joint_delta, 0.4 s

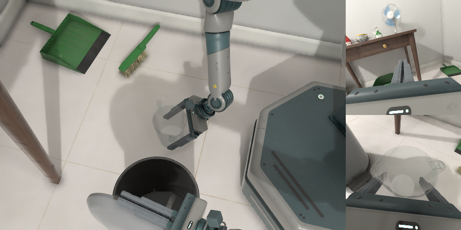R joints 13 44 -86 79 -30 -54 -50, 397 -417 119, 62 -26 -74, -40 -92 -1, 117. L joints 22 8 -31 96 67 -29 130, 679 -105 615, 57 -82 0, -82 -57 -10, 5. Torso joints 399. Camera 716 187 1483, -23 -42 -88, -86 51 -1

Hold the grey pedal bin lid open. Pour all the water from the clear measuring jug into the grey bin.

R487419515344475546564490 L500501499501498501498495
